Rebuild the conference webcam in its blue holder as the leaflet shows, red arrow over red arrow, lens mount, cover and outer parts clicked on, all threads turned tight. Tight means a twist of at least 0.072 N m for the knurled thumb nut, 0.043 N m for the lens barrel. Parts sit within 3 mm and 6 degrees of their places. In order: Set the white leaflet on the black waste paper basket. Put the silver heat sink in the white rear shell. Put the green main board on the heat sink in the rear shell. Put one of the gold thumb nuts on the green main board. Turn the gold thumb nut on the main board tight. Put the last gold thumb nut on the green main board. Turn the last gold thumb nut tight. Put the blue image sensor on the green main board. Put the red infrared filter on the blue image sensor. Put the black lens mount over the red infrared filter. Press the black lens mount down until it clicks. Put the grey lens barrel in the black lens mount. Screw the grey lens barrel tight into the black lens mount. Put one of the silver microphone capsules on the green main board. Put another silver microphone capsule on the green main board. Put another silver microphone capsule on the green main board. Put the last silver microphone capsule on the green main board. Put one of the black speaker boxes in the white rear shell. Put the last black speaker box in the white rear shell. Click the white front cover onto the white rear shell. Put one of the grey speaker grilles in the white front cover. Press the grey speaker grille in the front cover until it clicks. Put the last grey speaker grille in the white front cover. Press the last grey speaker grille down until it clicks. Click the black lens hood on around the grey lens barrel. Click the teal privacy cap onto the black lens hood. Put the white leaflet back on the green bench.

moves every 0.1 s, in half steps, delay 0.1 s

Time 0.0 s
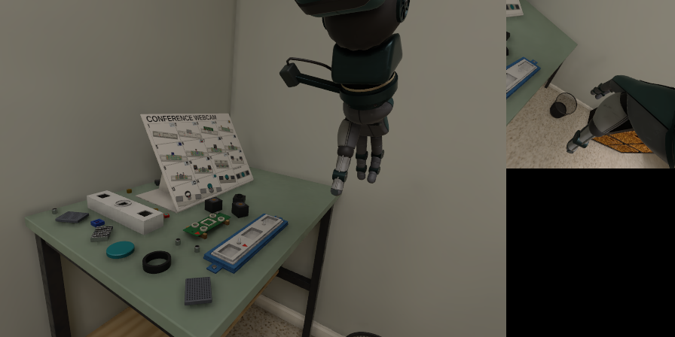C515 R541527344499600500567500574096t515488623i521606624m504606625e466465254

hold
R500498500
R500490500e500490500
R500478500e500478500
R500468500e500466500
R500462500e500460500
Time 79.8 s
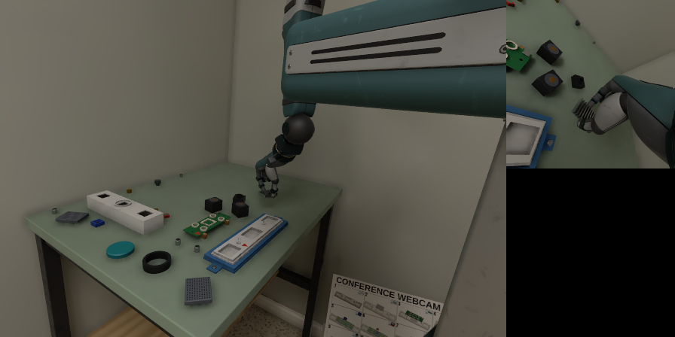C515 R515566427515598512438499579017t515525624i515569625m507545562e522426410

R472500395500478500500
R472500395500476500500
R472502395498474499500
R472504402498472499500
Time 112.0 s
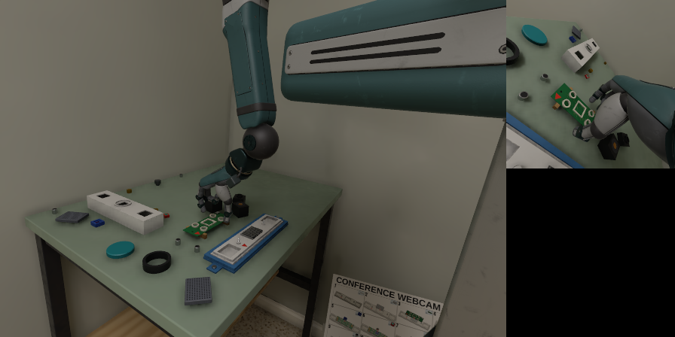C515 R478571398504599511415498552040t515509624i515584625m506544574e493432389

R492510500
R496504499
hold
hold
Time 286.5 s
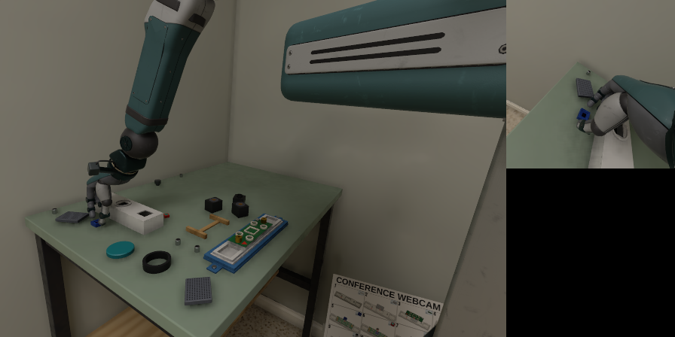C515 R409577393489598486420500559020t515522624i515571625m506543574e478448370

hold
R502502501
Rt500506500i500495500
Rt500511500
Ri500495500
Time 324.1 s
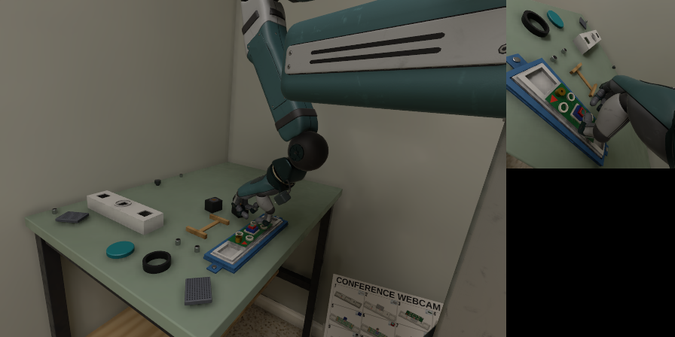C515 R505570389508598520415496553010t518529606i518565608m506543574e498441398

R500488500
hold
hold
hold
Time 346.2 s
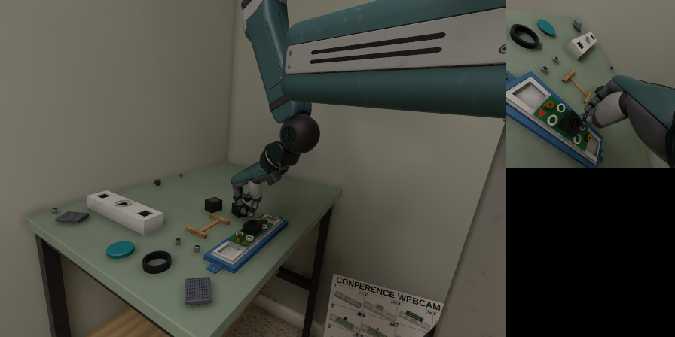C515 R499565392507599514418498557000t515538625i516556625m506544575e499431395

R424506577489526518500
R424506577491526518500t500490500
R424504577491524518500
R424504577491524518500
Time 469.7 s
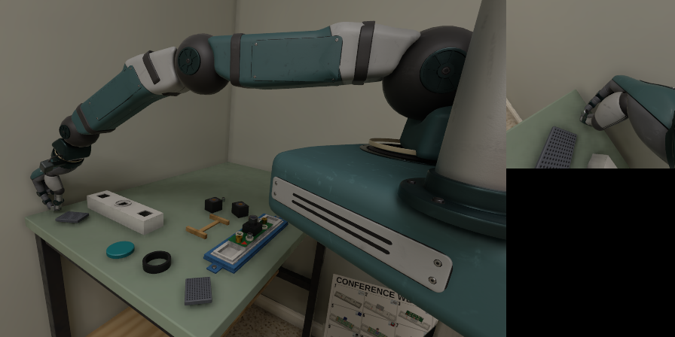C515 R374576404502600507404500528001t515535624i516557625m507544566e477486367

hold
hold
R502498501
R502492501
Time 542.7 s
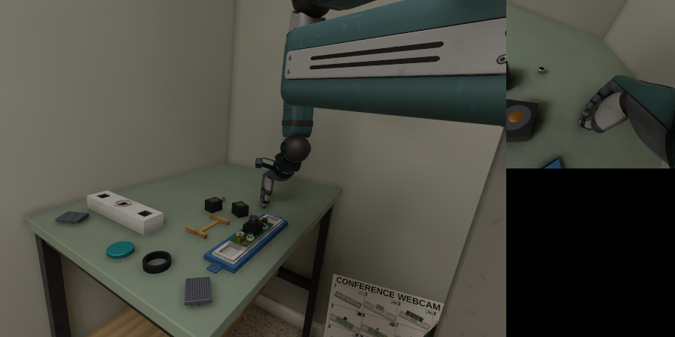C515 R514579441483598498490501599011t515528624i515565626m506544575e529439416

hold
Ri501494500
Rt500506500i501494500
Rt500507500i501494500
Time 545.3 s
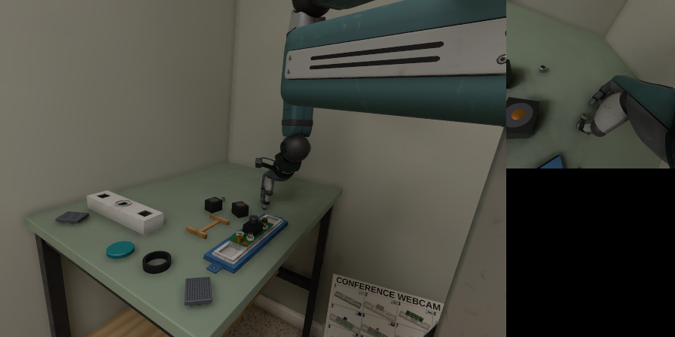C515 R514579440483599496490503599023t515522624i515574623m507544573e529439416

hold
Rm500500497
Rt500506499i500497500m500500497
Rt500505499i500497500m500500497
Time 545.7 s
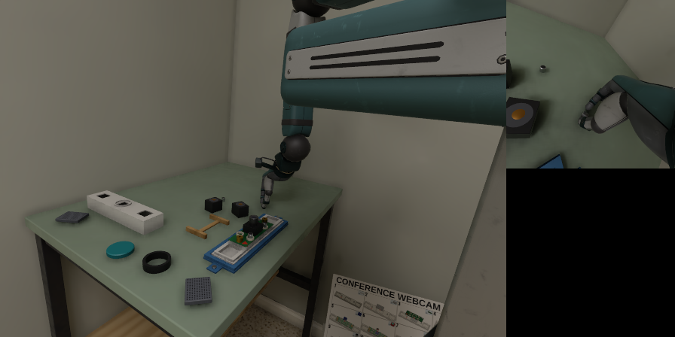C515 R514579440483599496490503599008t516529624i517561624m507544570e529439416

Rt500505499m500500497
Rt500505499i500497499m500500497
Rt499503500i499500500m500500497
Rt499497501i499504501m500501498
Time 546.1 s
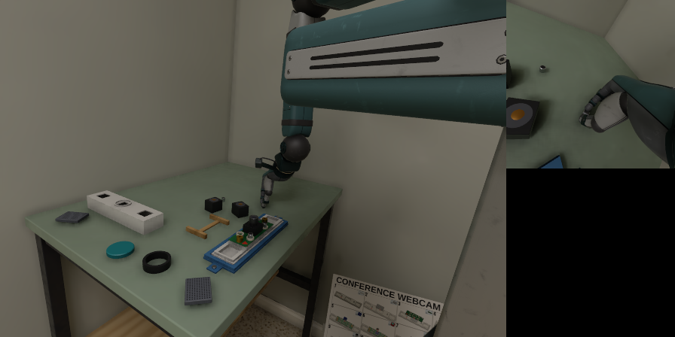C515 R514579440483599496490502599003t516533623i516558624m507544567e529439416

R501502498502500501500t499496501m500500502
R503502497t499497501m500500505
R503502495502500501500t499496501i499504501m500499506
hold
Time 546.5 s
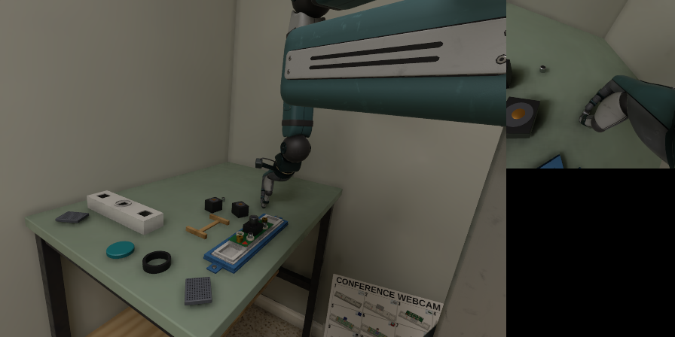C515 R515579440483599497489501599005t516533624i516561625m507544568e529439416

Rm499500503
hold
hold
Rt499500500i500498500m500500501
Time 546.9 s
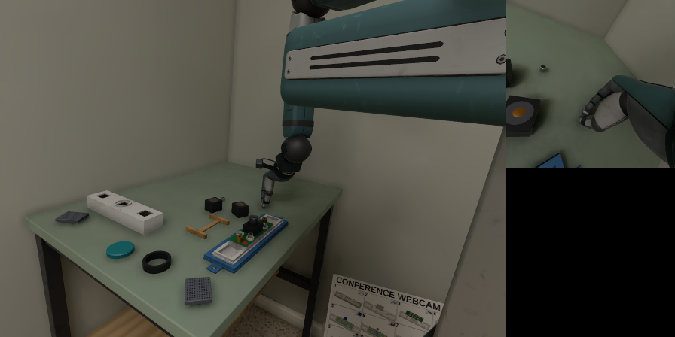C515 R515579439483599497489501599006t516532624i515562625m506543572e529439416

Rt500504499i501494499m500500499
Rm500500497
Rt500504499
Ri500497499m500500497
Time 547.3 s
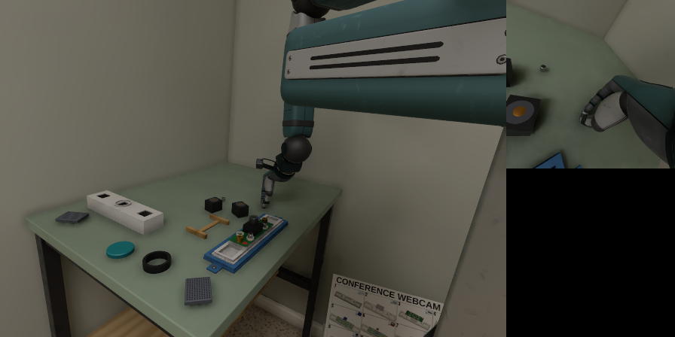C515 R515579439483599497489501599002t516534623i516558624m506543570e529439416

R500502500t500504499m500500497
Rm500500497
Rm500500497
R500498500m500501498
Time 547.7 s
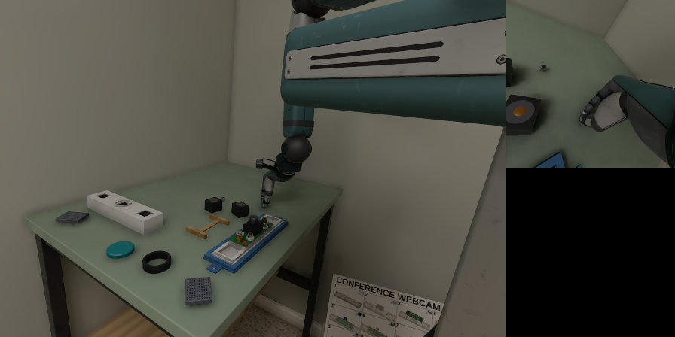C515 R515579439483599497489501599002t516534623i516557624m506544566e529439416

R500496500m500501498
R500494500
R500494500t500501500i500499500
R500494500i500500501m500499502
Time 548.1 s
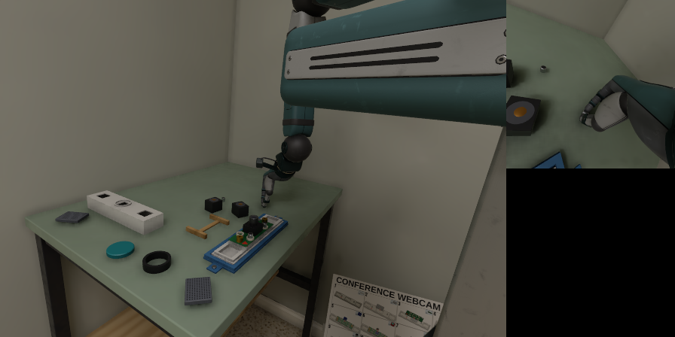C515 R515578439483599497489501599002t516534623i516558624m506545565e529438416

R500494500
Ri500498500m500500503
Ri500497499m500500502
Rt499502500
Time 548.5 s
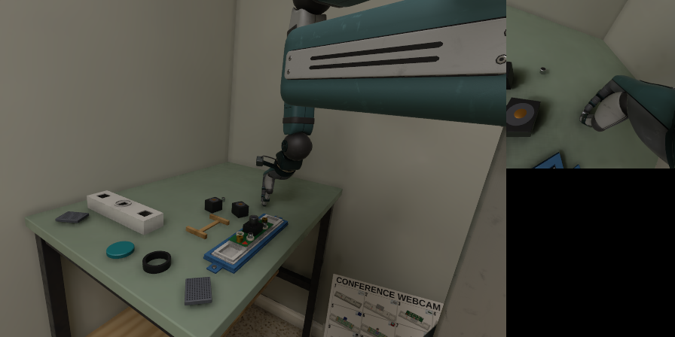C515 R515577439483599497489501599002t516534624i516558625m506544567e529437415

hold
hold
Rt500503499
hold
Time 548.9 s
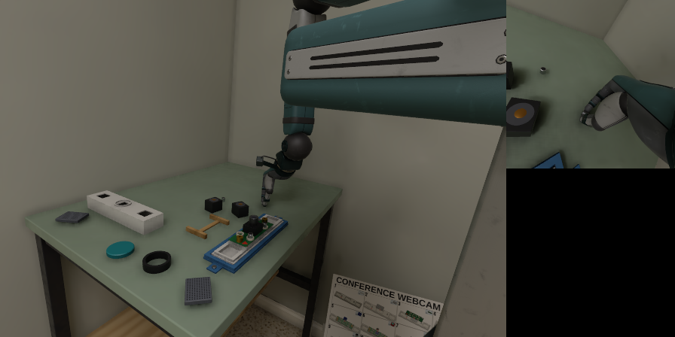C515 R515577439483599497489501599001t515534624i516558625m506544568e529437415

hold
R500500500502492494500t501502500i501497499
R498502501503482488500
R496500501504476485500
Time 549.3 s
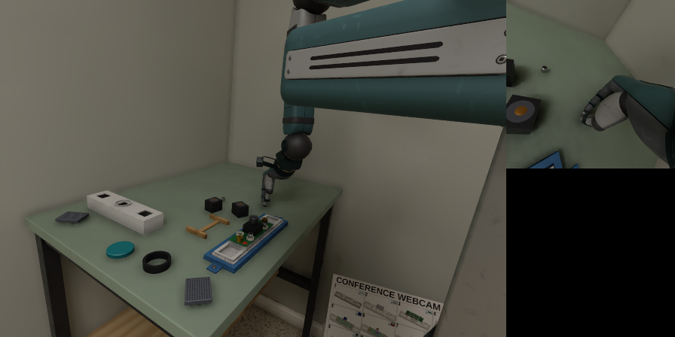C515 R515577439487599497483501599001t516534624i516557625m506544568e529437415

R496500499505472483500
R496500499507472481500
R496500499507470481500
R496498499507470481500
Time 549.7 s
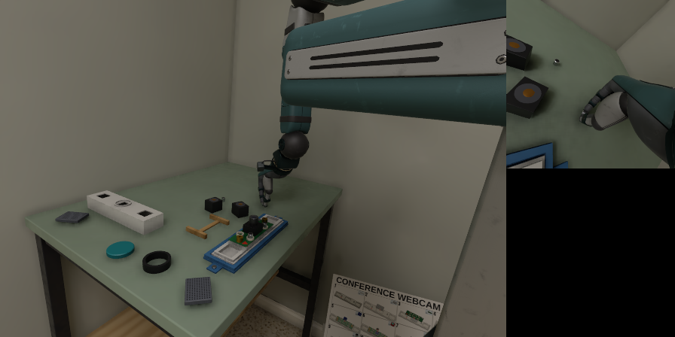C515 R515577439500600500466500594001t516534624i517557625m506544568e528437415

R496500499509472482500
R497500497508472484500
R497500497511472482500
R497500497513472483500
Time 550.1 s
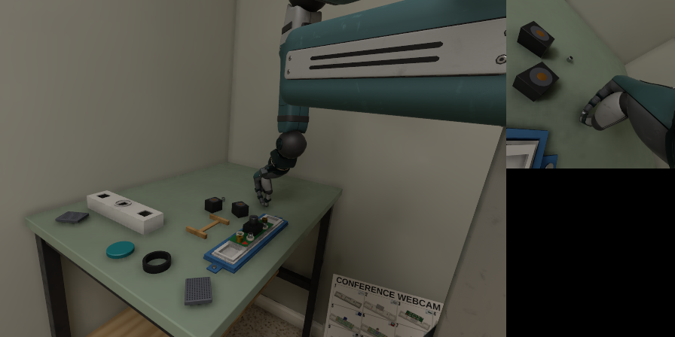C515 R514577439514599509444500583001t516534624i517557625m506544568e526437414

R497502497513472483500
R497502497515472483500
R497500495516472486500
R500500494516474486500
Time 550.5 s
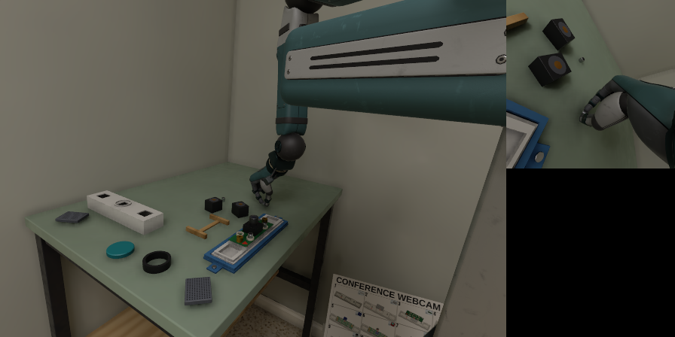C515 R514577439522595522429500571001t516534624i517557625m506544568e525438414

R499502496517474484500
R499502496521474485500
R499502496522476487500
R500504494522478487500
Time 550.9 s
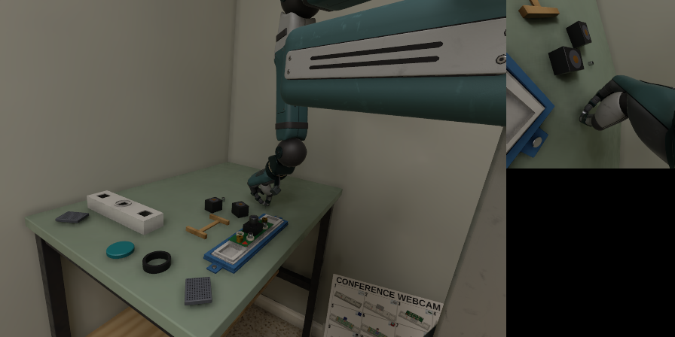C515 R514577439526588540417500556001t516534624i517557625m506544568e523441413

R499504496524478488500
R499506496526478486500
R501506496526480488500
R502508494528482489500
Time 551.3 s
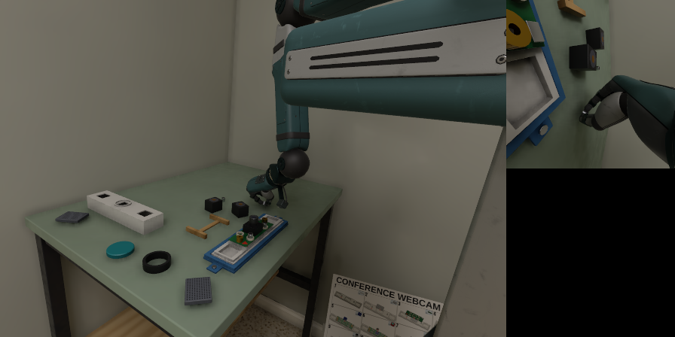C515 R514578439526575561408500540001t516534624i517557625m506544568e521449413

R502508494528484489500
R501508496525486490500t501503499i499498500
R501508496520490493500
hold
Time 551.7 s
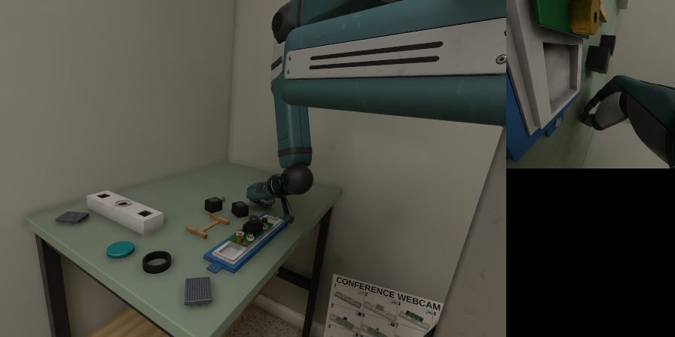C515 R514579438524561575405500531001t516535624i516558625m506544568e520457413

Rt501504499i500496499
R500502500500500500500
hold
hold
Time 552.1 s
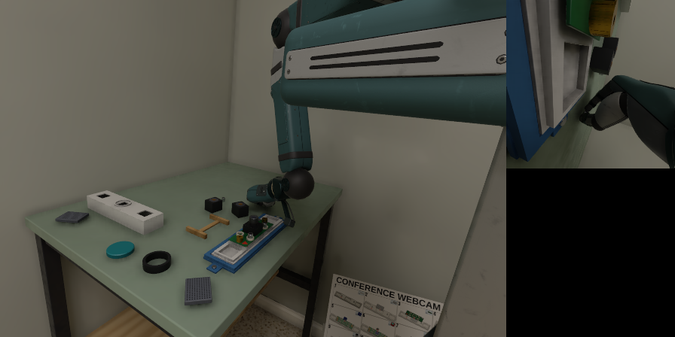C515 R514579438524559577404500530001t516535624i516558625m506544568e520459413

Rt500502500i500498500
Rt500499500i500499500
Rt500498500i500502500
Rt501496500i500504500
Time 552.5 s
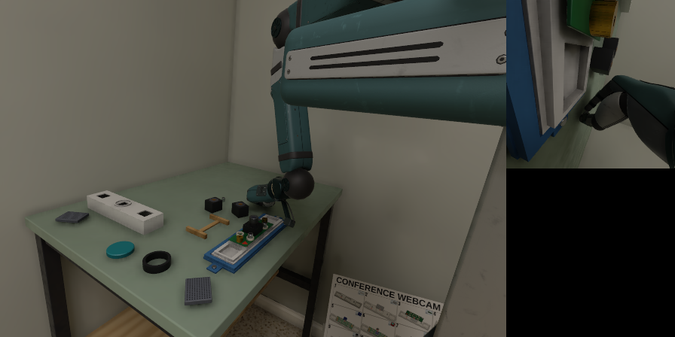C515 R514579438524559577404500530002t515534624i516558626m506544568e520459413

Rt500494500i499507500m500500502
Rt500495500
Rt499497500m500500502
Rm500500502
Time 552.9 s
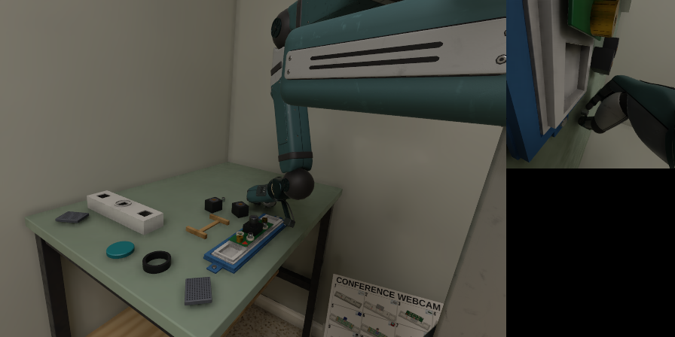C515 R514579438524559577404500530011t515529624i515564626m506544570e520460413

Rm500500502
Rm500500502
Rm500500502
Rm500500502
Rm500500502
R500490500
R500474500497502503500
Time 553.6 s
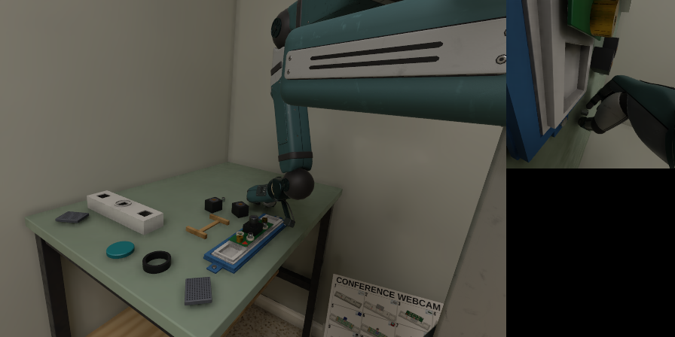C515 R514578438524559577404500530012t515528624i515565626m507544574e520459413

R499470502490508508500
R501480504482514514500
R501492504477518517500
R501496502476520519500
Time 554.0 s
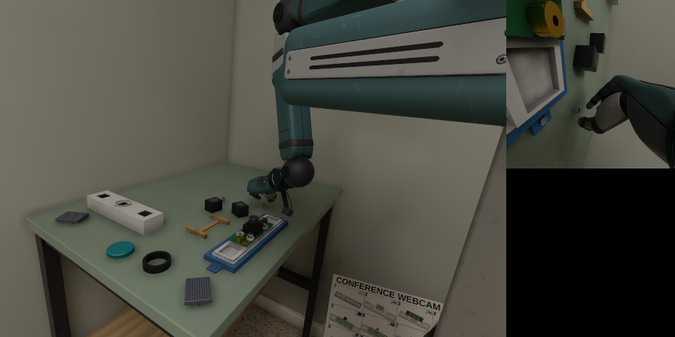C515 R514575438524570567408496538012t515528624i515565626m507544574e520450413

R501496502476522519500t500499500i500501499
R501494502476522519500
R501496502477522517500i500501500
R501496502477522517500
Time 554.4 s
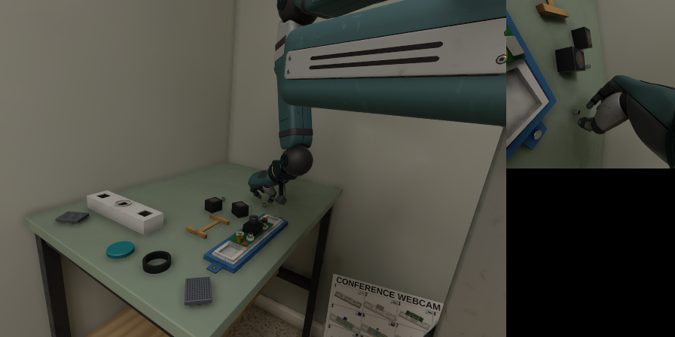C515 R515574438523584550416491554013t515527624i515566625m507544574e522444414

R501496504477524517500
R503496503477524517500
R503496503477524515500
R503498503477524515500
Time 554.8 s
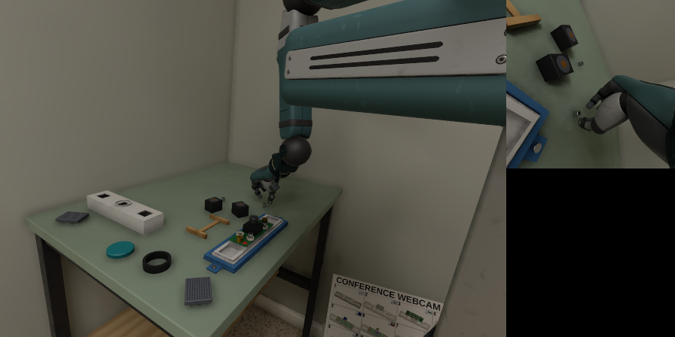C515 R515574438519593531428492569013t515527624i515567626m507544574e524438414

R501498504479526515500
R501498502479526515500
R503496503480526513500
R503498503482524512500
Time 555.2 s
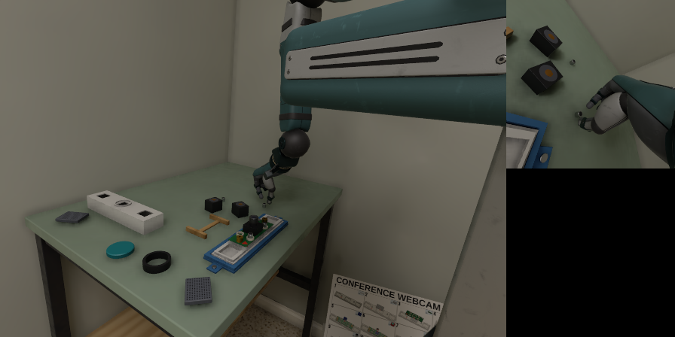C515 R515574438514598515442496581013t515527624i515567626m507544574e526435414

R501500502487518509500
R501504502492512506500
R501506502495506503500
hold
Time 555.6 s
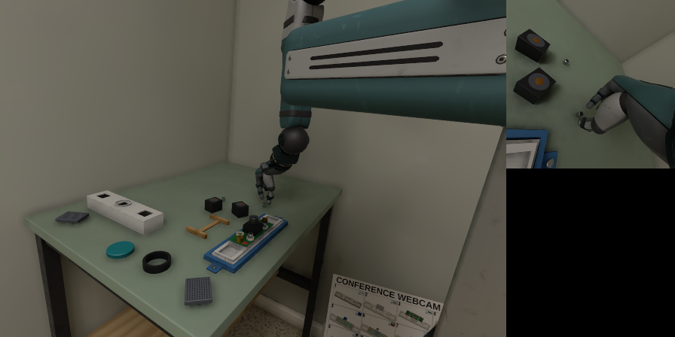C515 R515574438509599505452500588013t515527624i515567626m507544574e527433414

hold
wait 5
R498510499
R498520499
R498520501
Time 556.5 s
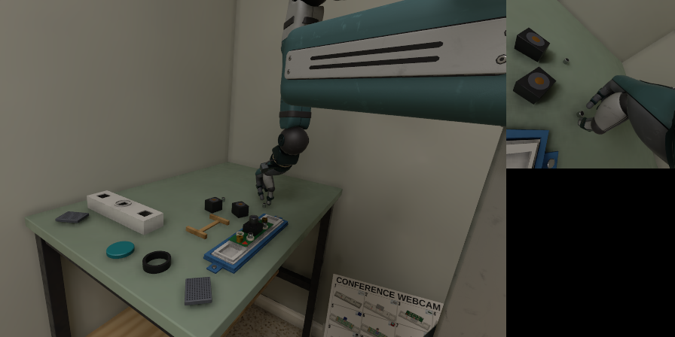C515 R515576438509600505452500588013t515527624i515567626m507544574e527436414

R500514500
R500506500
hold
hold
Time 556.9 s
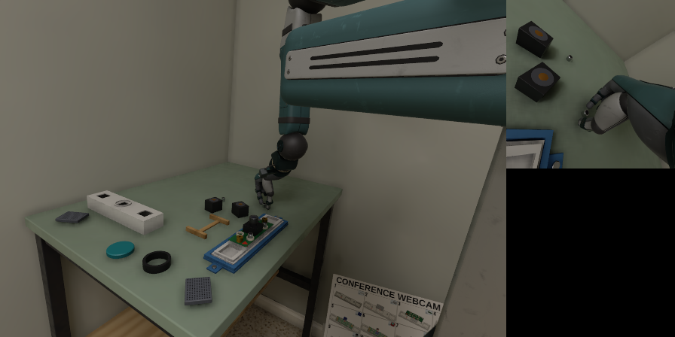C515 R515578438509600505452500588013t515527624i515566626m507544574e527438414

Rt500505500i500494500
hold
Ri500494500
Rt500504500i501493500
Rt500504500
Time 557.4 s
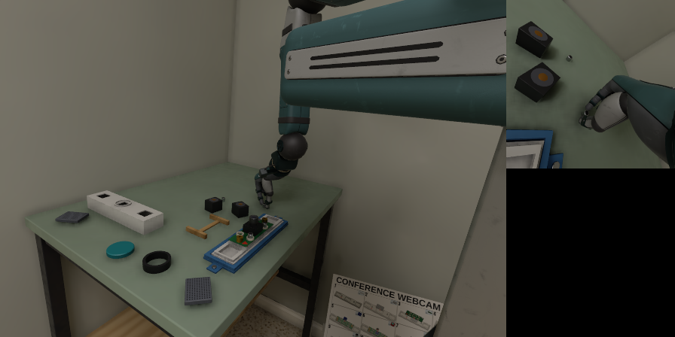C515 R515578438509600505452500588006t515531624i515561626m507544574e527438414

hold
Rt501500500i500496499
Rt500504499i501493498m500500499
Rt501507498i502490497m500500497
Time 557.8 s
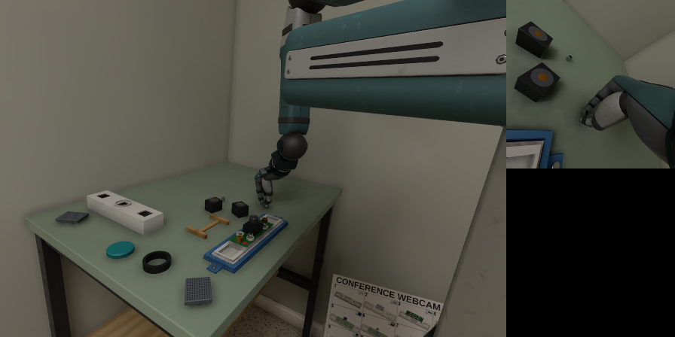C515 R515578438509600505452500588002t515533625i516558626m506544574e527437414

hold
Rt501509497m500500497
Rm500500497
Ri501491497m500500497
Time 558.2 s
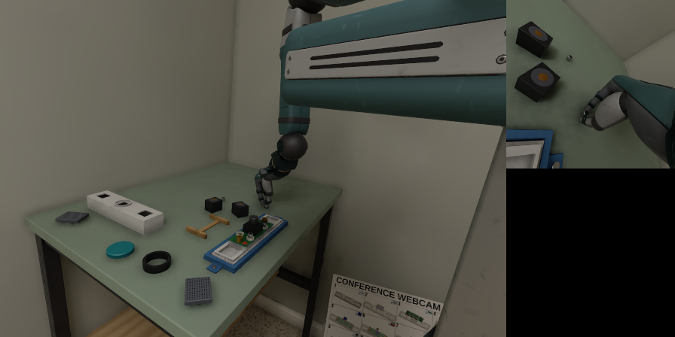C515 R515578438509600505452500588001t515534624i516556626m507544571e527437414

Rt501508498m500500497
hold
R500490500m500500497
R500472500
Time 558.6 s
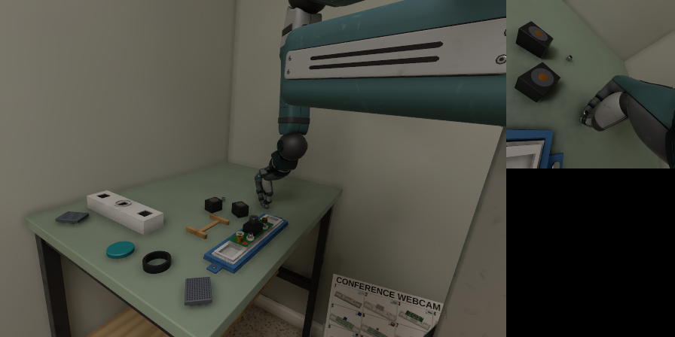C515 R515578438509600505452500588001t515534624i516556626m507544567e527437414

R497460495
R496462484500498500500m500500497
R490474466500494500500
R481488445500490500500
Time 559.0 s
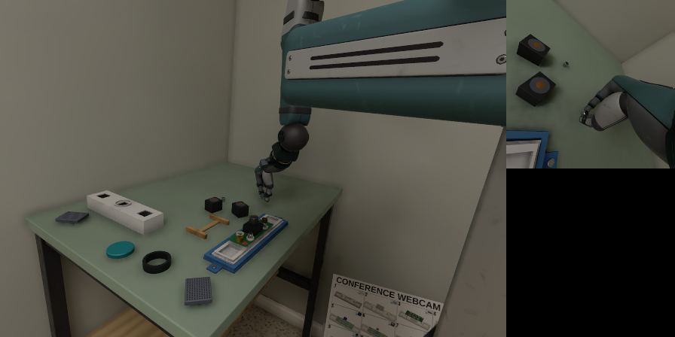C515 R514571436508600505452500587001t515534624i516556626m507544565e526431413

R477498424500486500500
R476500411500484500500
R478500403500482500500
R481502402499482502500
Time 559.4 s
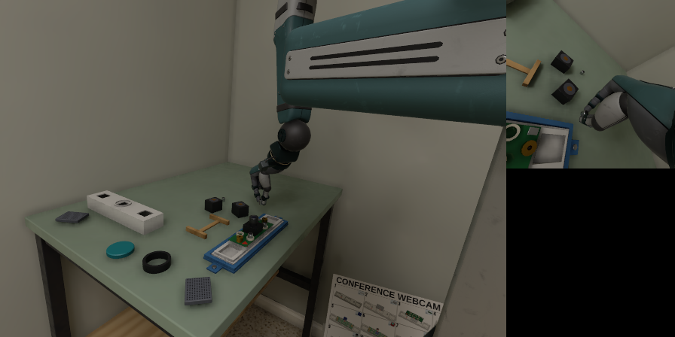C515 R510570422508600506443500582001t515534624i516556626m507544563e519430409

R487502410499482502500
R489500423499484502500
R493502442499488502500
R495504464500492500500
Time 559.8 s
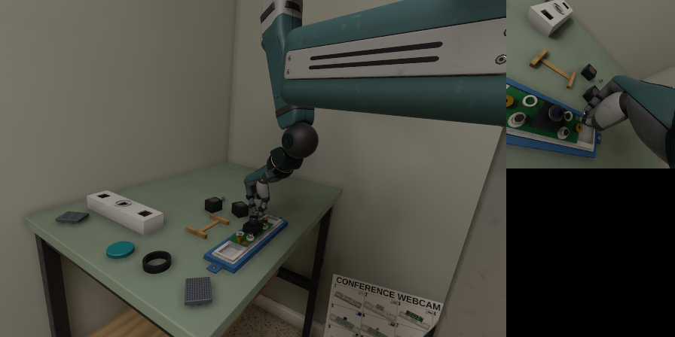C515 R507570401506600507432499574001t515534624i516556626m507544563e508435404

R497506481
R498504491500498500500
R499500498
hold
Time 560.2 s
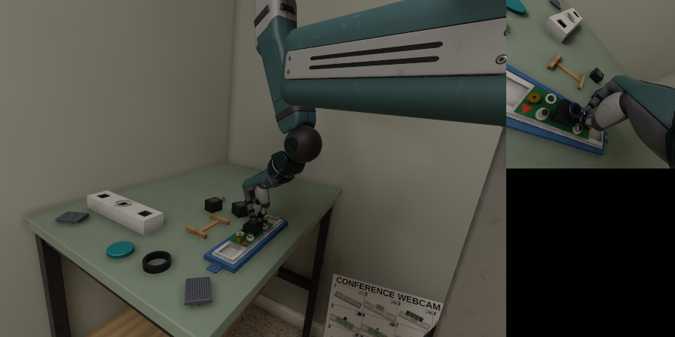C515 R507571397506600507430499572001t515534624i516556626m507544563e506437403

hold
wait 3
R499504502
R499510502
R500512500
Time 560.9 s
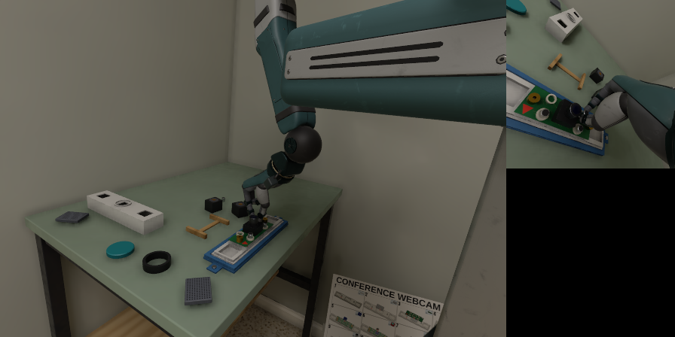C515 R506572398506600507430499572001t515534624i516556626m507544563e506438403

R500510500
hold
hold
Rt501506498i501494498m500501500
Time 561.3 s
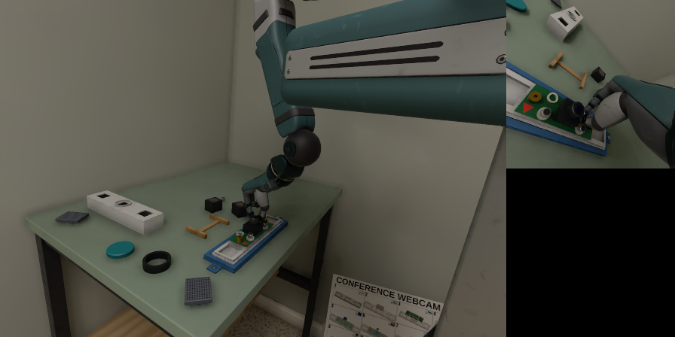C515 R506573398506600507430499572001t515533624i516556626m507544563e506439403

Rt500502499i500498499
Rt500499500i500501500m500499500
Rt500497500i500503500m500499500
Rt500497500i500503500
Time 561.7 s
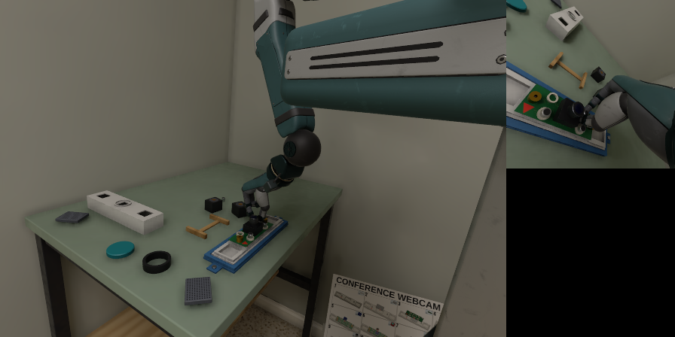C515 R506573398506600507430499572004t515532624i516557626m507544563e506439403

hold
Rt500498500i499502500
hold
Rt500497500
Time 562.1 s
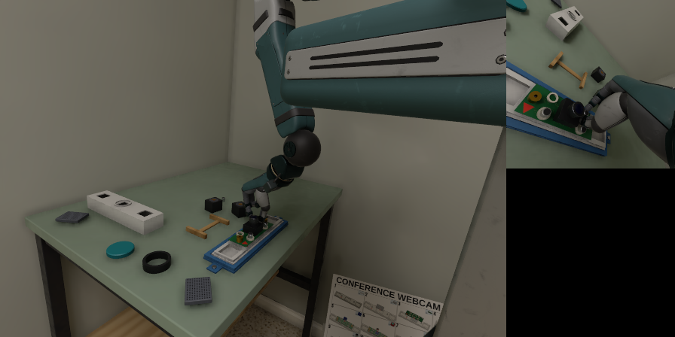C515 R506573398506600507430499572006t515531624i516560626m507544563e506439403

hold
Rt500497501
hold
hold
